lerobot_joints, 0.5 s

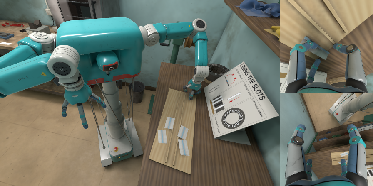R joints 84 43 -53 107 97 -107 -8, 401 -125 1185, 0 0 -100, 0 100 0, 126, tips 0 -73 123, 72 0 123, 0 72 123, -72 0 123. L joints -16 95 -16 115 -102 70 -102, 225 547 929, -16 11 -98, -59 -81 1, 53, tips 0 33 123, 39 0 122, 0 -33 123, -98 0 106. Torso joints 558. Base. Camera 767 -35 1605, -66 24 -71, 31 95 3
{"right_j1.pos": 83.7, "right_j2.pos": 42.9, "right_j3.pos": -53.5, "right_j4.pos": 106.7, "right_j5.pos": 97.2, "right_j6.pos": -107.0, "right_j7.pos": -8.3, "right_grip.pos": 100, "right_thumb_x.pos": 0.0, "right_thumb_y.pos": -72.6, "right_thumb_z.pos": 123.2, "right_index_x.pos": 72.4, "right_index_y.pos": 0.0, "right_index_z.pos": 123.3, "right_middle_x.pos": 0.0, "right_middle_y.pos": 72.4, "right_middle_z.pos": 123.3, "right_ring_x.pos": -72.4, "right_ring_y.pos": 0.0, "right_ring_z.pos": 123.3, "left_j1.pos": -15.8, "left_j2.pos": 94.7, "left_j3.pos": -16.2, "left_j4.pos": 115.5, "left_j5.pos": -101.7, "left_j6.pos": 70.1, "left_j7.pos": -102.0, "left_grip.pos": 42, "left_thumb_x.pos": 0.0, "left_thumb_y.pos": 33.4, "left_thumb_z.pos": 122.9, "left_index_x.pos": 38.7, "left_index_y.pos": 0.0, "left_index_z.pos": 122.1, "left_middle_x.pos": 0.0, "left_middle_y.pos": -33.2, "left_middle_z.pos": 123.1, "left_ring_x.pos": -98.5, "left_ring_y.pos": 0.0, "left_ring_z.pos": 106.1, "t1.pos": 558.0, "forward.pos": 0.0, "left.pos": 0.0, "turn_left.pos": 0.0}

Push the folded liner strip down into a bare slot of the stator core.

{"right_j1.pos": 83.8, "right_j2.pos": 42.8, "right_j3.pos": -53.5, "right_j4.pos": 106.6, "right_j5.pos": 97.2, "right_j6.pos": -107.1, "right_j7.pos": -8.3, "right_grip.pos": 100, "right_thumb_x.pos": 0.0, "right_thumb_y.pos": -72.5, "right_thumb_z.pos": 123.2, "right_index_x.pos": 72.3, "right_index_y.pos": 0.0, "right_index_z.pos": 123.3, "right_middle_x.pos": 0.0, "right_middle_y.pos": 72.3, "right_middle_z.pos": 123.3, "right_ring_x.pos": -72.3, "right_ring_y.pos": 0.0, "right_ring_z.pos": 123.3, "left_j1.pos": -14.8, "left_j2.pos": 93.9, "left_j3.pos": -17.0, "left_j4.pos": 115.2, "left_j5.pos": -102.2, "left_j6.pos": 71.5, "left_j7.pos": -102.1, "left_grip.pos": 37, "left_thumb_x.pos": 0.0, "left_thumb_y.pos": 30.3, "left_thumb_z.pos": 124.9, "left_index_x.pos": 41.3, "left_index_y.pos": 0.0, "left_index_z.pos": 122.9, "left_middle_x.pos": 0.0, "left_middle_y.pos": -30.2, "left_middle_z.pos": 124.1, "left_ring_x.pos": -98.2, "left_ring_y.pos": 0.0, "left_ring_z.pos": 105.8, "t1.pos": 557.8, "forward.pos": 0.0, "left.pos": 0.1, "turn_left.pos": 0.0}
